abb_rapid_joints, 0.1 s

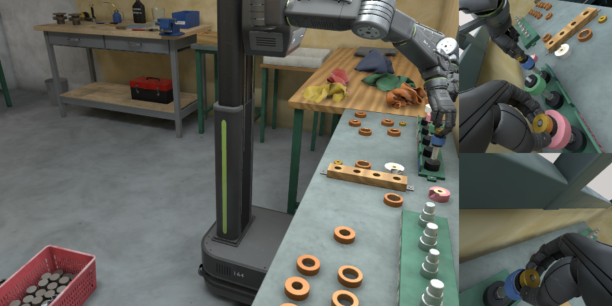R joints 93 13 -124 71 72 -80 129, 608 -153 139, 0 0 -100, 44 -90 0, 19, tips 12 23 104, 21 54 105, 6 55 105, -9 35 47, -18 35 43. L joints 78 19 -95 53 118 -54 -62, 612 50 139, 0 2 -100, -12 99 2, 20, tips 13 -24 105, 20 -57 106, 5 -55 105, -8 -36 49, -18 -34 44. Torso joints 779. Base. Camera 443 -1351 563, -35 83 -43, 92 39 0
T_ROB_R: MoveAbsJ [92.9,13.5,-124.3,71.4,71.8,-80.1,128.8], vmax, fine, tool0;
T_ROB_R: g_MoveTo 19.0;
T_ROB_R: Set_thumb [12.4,23.0,104.0];
T_ROB_R: Set_index [20.6,54.3,105.4];
T_ROB_R: Set_middle [5.5,54.9,104.9];
T_ROB_R: Set_ring [-8.7,35.1,47.0];
T_ROB_R: Set_little [-18.3,35.2,42.8];
T_ROB_L: MoveAbsJ [77.6,19.2,-94.8,53.4,118.0,-54.3,-62.0], vmax, fine, tool0;
T_ROB_L: g_MoveTo 19.5;
T_ROB_L: Set_thumb [13.2,-23.8,104.7];
T_ROB_L: Set_index [20.0,-56.8,106.2];
T_ROB_L: Set_middle [5.5,-55.1,104.9];
T_ROB_L: Set_ring [-8.4,-35.6,48.7];
T_ROB_L: Set_little [-18.3,-34.5,44.3];
Set_torso [779.2];
Set_base [0.0,0.0,0.0];

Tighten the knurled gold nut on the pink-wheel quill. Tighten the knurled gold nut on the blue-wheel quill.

T_ROB_R: MoveAbsJ [94.1,9.5,-127.9,66.4,79.4,-81.5,133.2], vmax, fine, tool0;
T_ROB_R: g_MoveTo 4.2;
T_ROB_R: Set_thumb [15.0,34.2,100.9];
T_ROB_R: Set_index [18.6,47.3,103.4];
T_ROB_R: Set_middle [5.4,49.8,103.0];
T_ROB_R: Set_ring [-8.7,36.1,47.0];
T_ROB_R: Set_little [-18.0,35.2,42.6];
T_ROB_L: MoveAbsJ [76.4,16.0,-92.0,46.5,121.0,-61.9,-74.6], vmax, fine, tool0;
T_ROB_L: g_MoveTo 3.9;
T_ROB_L: Set_thumb [12.1,-29.9,102.7];
T_ROB_L: Set_index [19.0,-49.8,104.2];
T_ROB_L: Set_middle [5.5,-54.1,103.9];
T_ROB_L: Set_ring [-8.7,-36.2,48.1];
T_ROB_L: Set_little [-18.1,-34.5,42.8];
Set_base [0.1,0.1,0.0];
